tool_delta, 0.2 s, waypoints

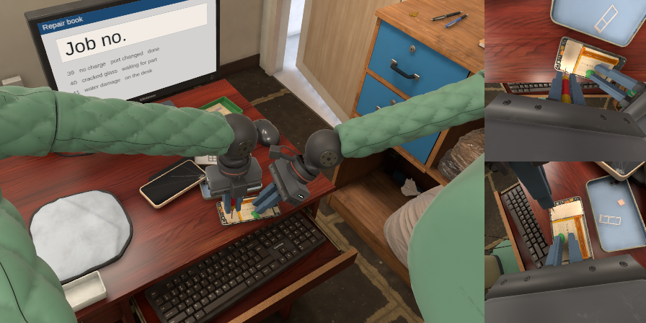R 73 803 648, -65 74 -18, -27 0 96, 13. L 8 767 615, 0 100 -3, 95 1 32, 13. Base. Camera 824, 3 71 70, 100 -4 0

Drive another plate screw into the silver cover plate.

R495500505500499500501 L501501500499500444487 B500500500
